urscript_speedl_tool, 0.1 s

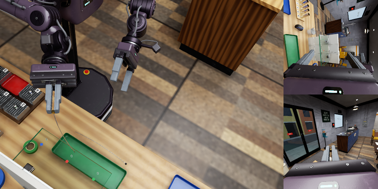R -136 585 311, 14 0 -99, -99 0 -14, 7. L 29 706 484, -22 38 -90, -33 -90 -30, 110. Camera 1219, 12 84 53, 99 -14 0

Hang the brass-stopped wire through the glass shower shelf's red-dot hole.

speedl(in_tool([-0.010, 0.015, 0.004, 0.00, 0.00, 0.00]), a=5) # right
rq_move(255) # right
speedl(in_tool([0.000, 0.000, 0.000, 0.00, 0.00, 0.00]), a=5) # left
rq_move(0) # left
